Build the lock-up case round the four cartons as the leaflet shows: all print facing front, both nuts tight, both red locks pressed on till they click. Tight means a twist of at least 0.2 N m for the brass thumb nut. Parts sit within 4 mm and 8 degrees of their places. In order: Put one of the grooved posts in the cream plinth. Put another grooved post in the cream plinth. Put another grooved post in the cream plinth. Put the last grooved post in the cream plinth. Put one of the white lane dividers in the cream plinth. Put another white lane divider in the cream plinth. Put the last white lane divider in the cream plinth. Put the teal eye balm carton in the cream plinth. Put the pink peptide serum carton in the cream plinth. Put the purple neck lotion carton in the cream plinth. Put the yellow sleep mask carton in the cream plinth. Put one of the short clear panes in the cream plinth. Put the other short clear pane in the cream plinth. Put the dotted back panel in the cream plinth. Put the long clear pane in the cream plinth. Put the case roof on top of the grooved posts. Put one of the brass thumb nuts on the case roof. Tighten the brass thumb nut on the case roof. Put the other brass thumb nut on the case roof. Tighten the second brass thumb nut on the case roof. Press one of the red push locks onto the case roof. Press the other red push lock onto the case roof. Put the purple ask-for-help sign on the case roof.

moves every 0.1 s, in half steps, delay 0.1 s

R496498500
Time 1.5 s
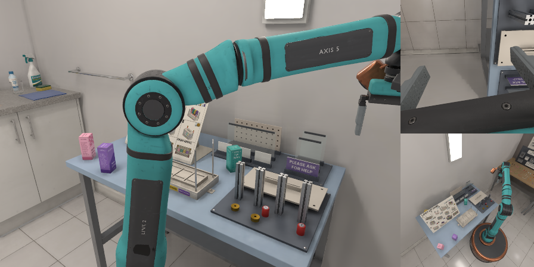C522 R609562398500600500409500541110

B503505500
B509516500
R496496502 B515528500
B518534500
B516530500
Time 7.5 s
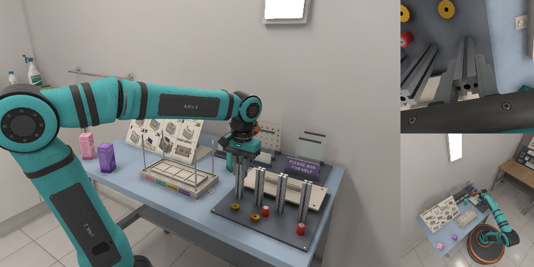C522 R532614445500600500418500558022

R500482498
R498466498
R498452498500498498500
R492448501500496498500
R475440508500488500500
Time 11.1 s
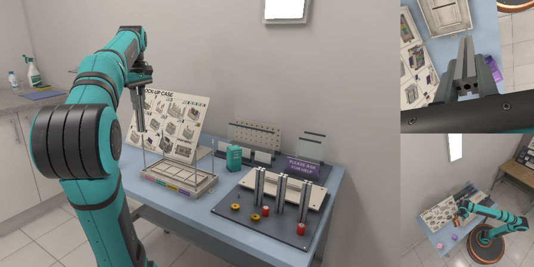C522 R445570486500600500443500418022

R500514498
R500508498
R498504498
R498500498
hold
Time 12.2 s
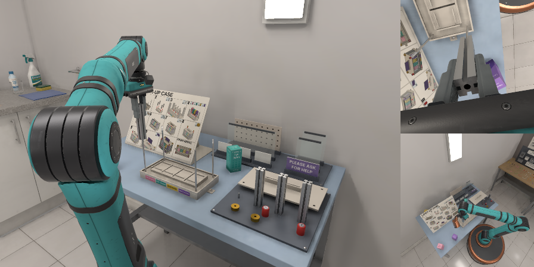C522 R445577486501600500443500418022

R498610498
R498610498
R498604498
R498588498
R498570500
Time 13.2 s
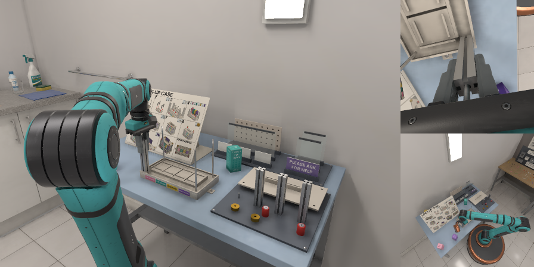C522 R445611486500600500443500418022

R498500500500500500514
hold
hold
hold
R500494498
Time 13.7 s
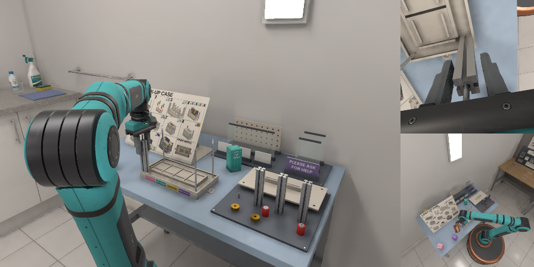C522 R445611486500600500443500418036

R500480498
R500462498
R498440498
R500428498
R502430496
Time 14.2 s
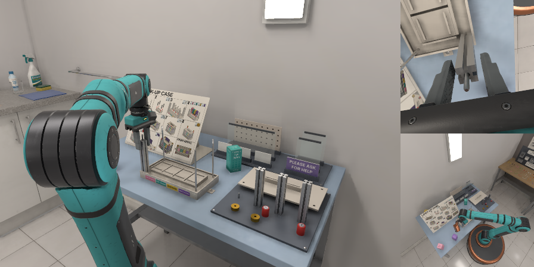C522 R445605486500600500443500418036

R513438493
R536448478
R565454466
R594462450
R612470442500500500510
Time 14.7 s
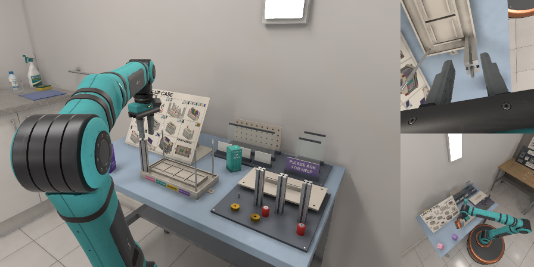C522 R454592482500600500443500418036

R619480438
R619486438
R618488440
R618492440
R618494440
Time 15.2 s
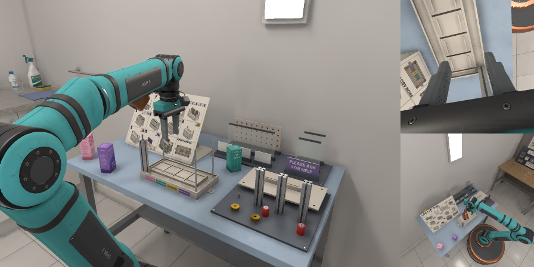C522 R479589469499600501443500418046

R618496440
R618498440
R618500440
R623502438
R627504437
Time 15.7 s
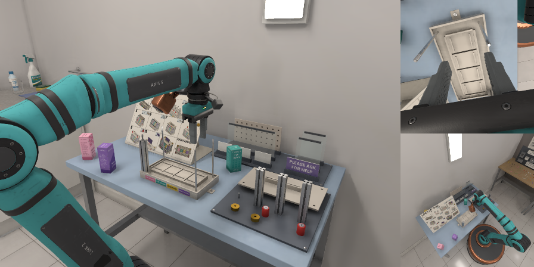C522 R500588458499600501443500418046

R635506433
R639508430
R641510428
R635514431
R619516438
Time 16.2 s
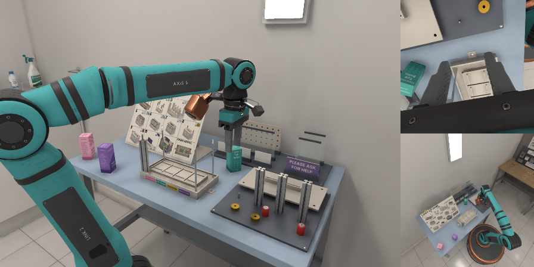C522 R528590444499600501443500418046

R598518449
R571518461
R548516473
R525512486
hold
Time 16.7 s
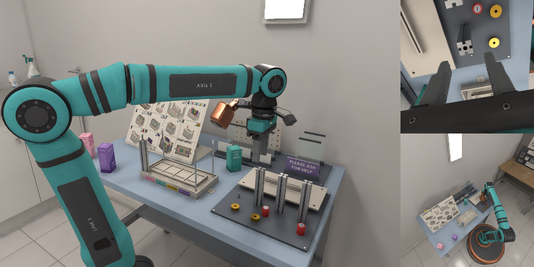C522 R546594435499600500443500418046

hold
R500498498
hold
hold
R500518500
R500538500
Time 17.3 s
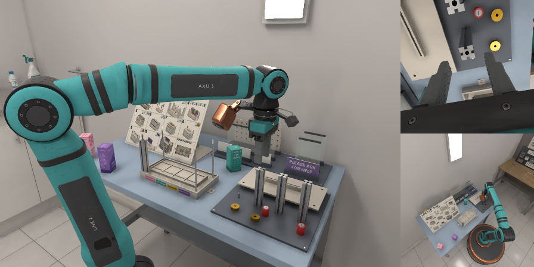C522 R546594435500600500443500418046

R500560500
R498570498
R498574498
R498570498
R498556500
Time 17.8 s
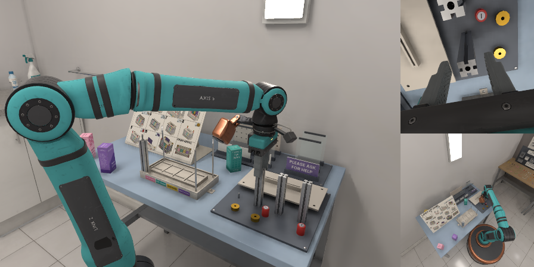C522 R546607435500600500443500418046

R498540500
R498522500
hold
hold
R498498498500500500460
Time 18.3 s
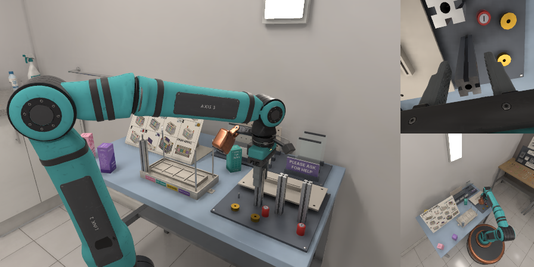C522 R546614435500600500443500418046

R498498498500500500460
R498498498500500500464
hold
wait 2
R498482498
R498464498
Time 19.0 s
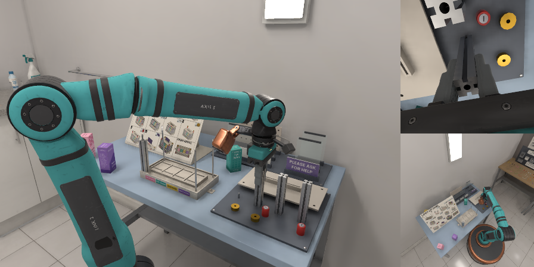C522 R546614435500600500443500418022

R498440500
R496422502
R487398509
R475376518
R455364535
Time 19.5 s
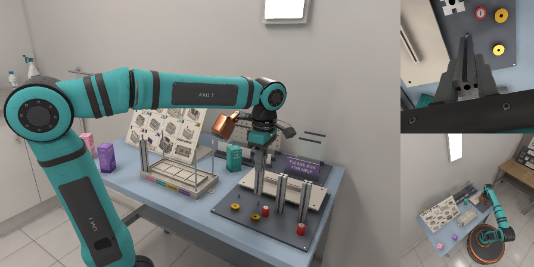C522 R545600436500600500443500418022

R438362550
R421374565
R406388576502500500500
R396404585
R389418590
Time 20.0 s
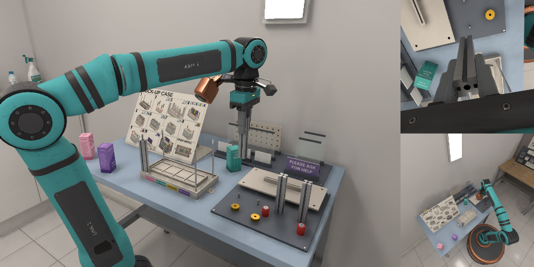C522 R531574448500600499442500418022

R383430596
R381442598
R379452600
R379460600
R379470600
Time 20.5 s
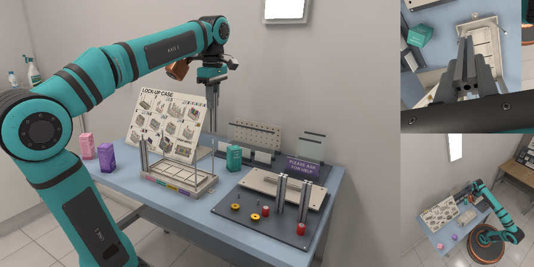C522 R505560471501600499442500418022

R379476602
R375482601
R372488603
R375494601
R379500600
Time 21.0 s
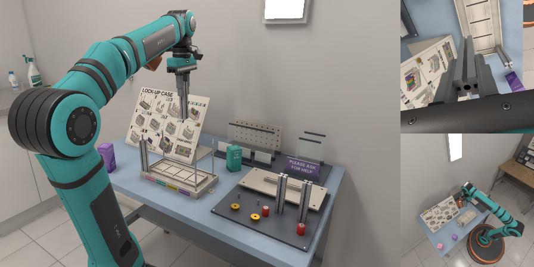C522 R480557493501600500443500418022

R394506587
R409512574
R432514553
R453516537
R475512520
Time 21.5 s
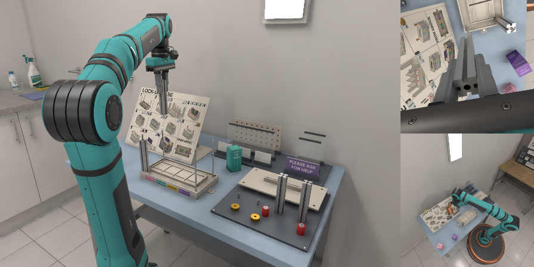C522 R462559507500600500443500418022

hold
R498502502500500500500
hold
R500498498
hold
R498504498
R500520498
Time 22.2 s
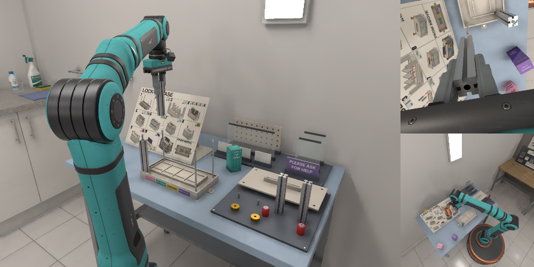C522 R461560509500600500443500418022

R500538498
R500552496
R500552496
R500540496
R500526498
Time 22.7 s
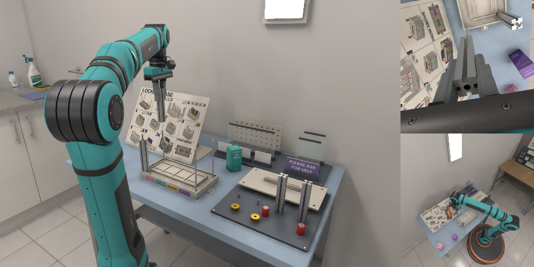C522 R461568509500600500443500418022

R500518498
R498512498
hold
R498502498
hold
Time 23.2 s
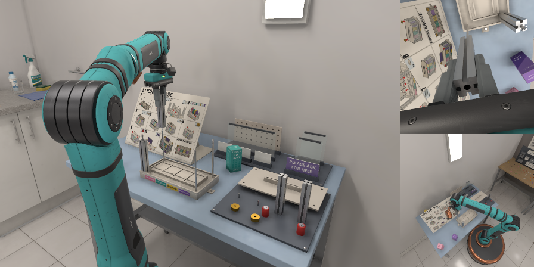C522 R461573509500600500443500418022

R500498498
hold
R500498498
R500510498
R500526498
R500554498
R500578498
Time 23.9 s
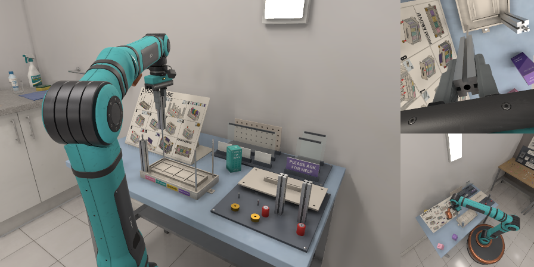C522 R461575509500600500443500418022

R500600498
R500608498
R500610498
R500606498
R500592498
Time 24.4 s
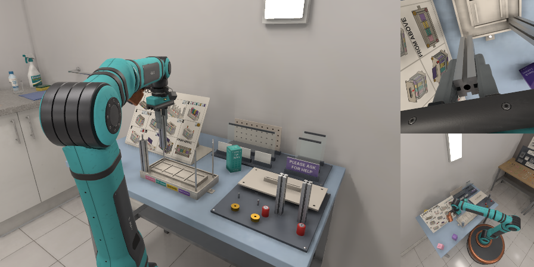C522 R461597509500600500443500418022

R500572498
R500552498
R500536498
R500520498
hold
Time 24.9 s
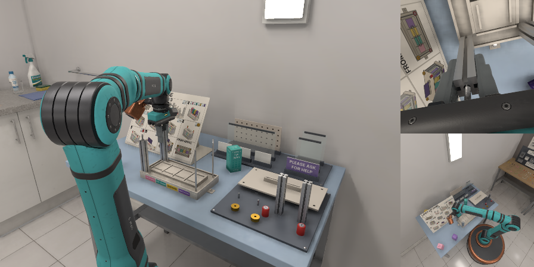C522 R461611509500600500443500418022

R500502498
hold
hold
hold
R500498498500500500514
hold
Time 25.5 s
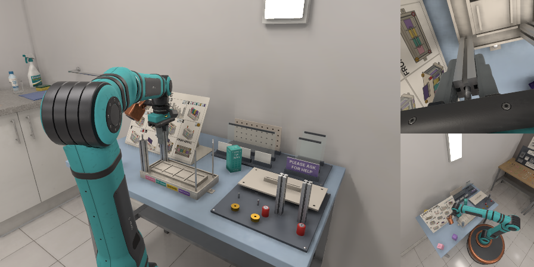C522 R461611509500600500443500418022

hold
hold
R498490498
R498474498
R498452498
R500434498
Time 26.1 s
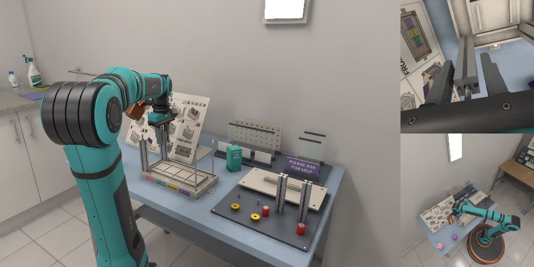C522 R461609509500600500443500418036

R502426498
R506432494500502500500
R517442483500508500500
R541454463500518500500
R568460441500532500500
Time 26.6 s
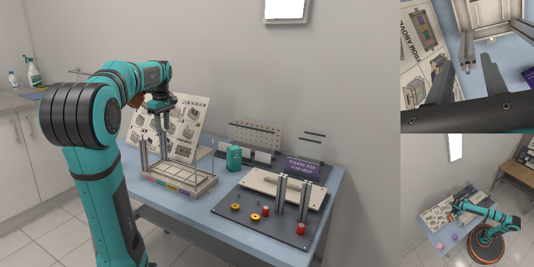C522 R462597508500600500442500419036

R596466419500544500500
R613472404500552500510
R624478394500556498500
R626484391500558498500
R626488393500556498500
